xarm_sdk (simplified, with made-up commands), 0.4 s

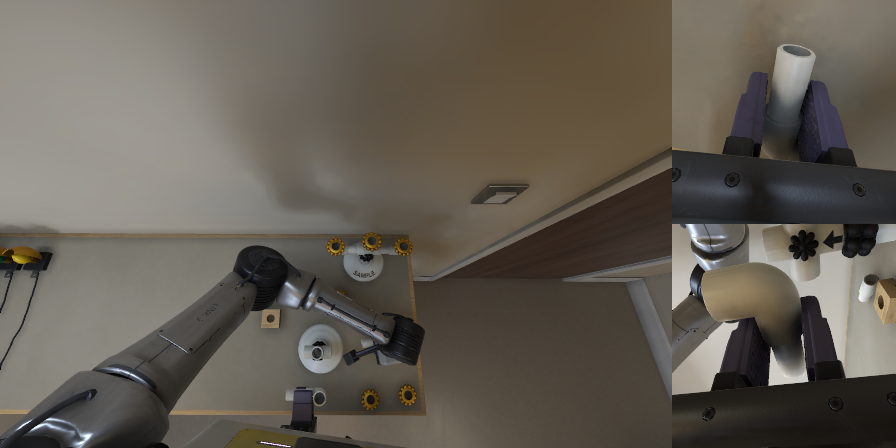R 72 58 156, 99 12 0, 0 0 -100, 26. L 195 -103 49, -7 18 -98, 96 28 -2, 26. Base. Head 7 69. Camera 215 7 821, 36 5 -93, 13 -99 0
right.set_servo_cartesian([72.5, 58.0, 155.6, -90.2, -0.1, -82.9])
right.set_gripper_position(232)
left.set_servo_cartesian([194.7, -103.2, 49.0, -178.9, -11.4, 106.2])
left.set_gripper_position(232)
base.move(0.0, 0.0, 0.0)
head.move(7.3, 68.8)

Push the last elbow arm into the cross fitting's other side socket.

right.set_servo_cartesian([85.0, 5.4, 148.6, -90.2, -0.1, -83.0])
right.set_gripper_position(3)
left.set_servo_cartesian([210.2, -65.5, 128.9, -176.3, -27.4, 133.3])
left.set_gripper_position(3)
base.move(0.0, -0.1, 0.0)
